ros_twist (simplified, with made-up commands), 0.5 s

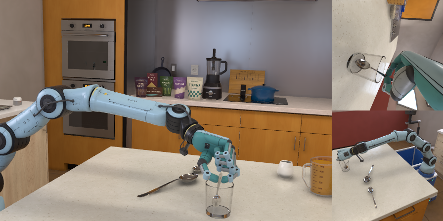R 103 -934 110, -83 -19 -53, 23 -97 0, 0, tips 21 44 128, 22 65 129, 8 53 79, -12 50 70, -25 48 64. Camera -852 -1038 462, 95 26 -17, 27 -96 3

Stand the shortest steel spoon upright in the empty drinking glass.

twist: {linear: {x: 0.066, y: 0.013, z: 0.081}, angular: {x: 0.01, y: -0.05, z: 0.00}}
gripper: {position: 0.012}
thumb: {thumb_x: 0.000, thumb_y: -0.022, thumb_z: 0.000}
index: {index_x: -0.003, index_y: 0.024, index_z: 0.000}
middle: {middle_x: -0.001, middle_y: -0.002, middle_z: 0.015}
ring: {ring_x: 0.000, ring_y: -0.004, ring_z: 0.014}
little: {little_x: -0.001, little_y: -0.002, little_z: 0.012}
